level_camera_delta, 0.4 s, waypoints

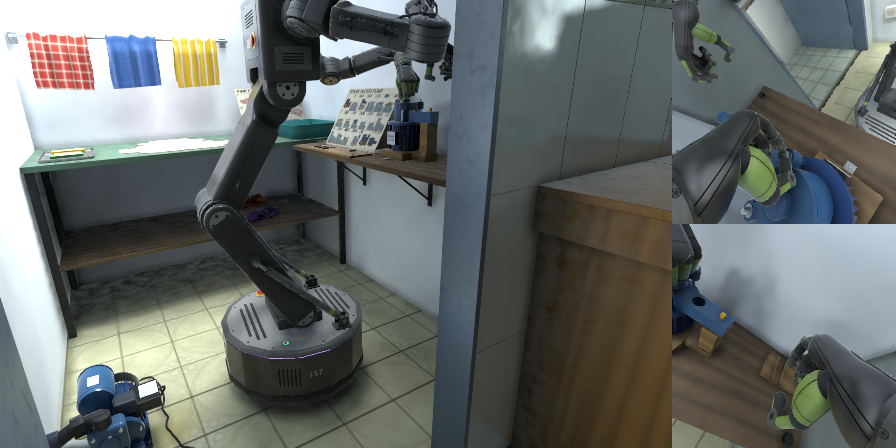R 323 -9 1331, 0 100 0, 87 0 50, 23, tips 17 21 106, 17 73 107, 6 44 74, -10 40 66, -21 39 60. L 248 59 1573, 0 100 1, -10 -1 99, 1, tips 18 -35 106, 18 -58 107, 7 -44 64, -10 -41 58, -21 -40 52. Base. Camera 1027, -1 32 95, 100 3 0

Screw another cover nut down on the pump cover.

R500500500500500500501t500500500i500501500m500500500r500500500l500500500 L499500501500448500507t500504500i500496500m500500502r500501501l500500500 B500500500
